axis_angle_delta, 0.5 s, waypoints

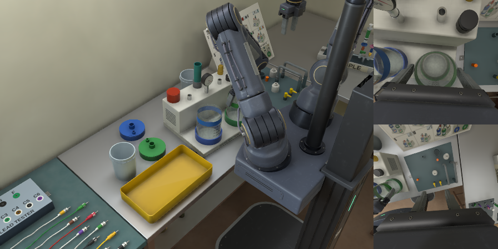R 350 -384 325, 0 0 -100, -17 -98 0, 46. L 346 -67 137, 28 -2 -96, -9 -100 0, 110. Base. Camera -383 999 1121, 52 -54 -66, -72 -70 0

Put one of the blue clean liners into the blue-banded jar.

right position: 0.0 0.0 -0.1
left position: 0.0 0.0 1.5; rotation: 0.15 0.99 -0.04 0.3; gripper: 11.0
base: 0.0 0.0 0.0
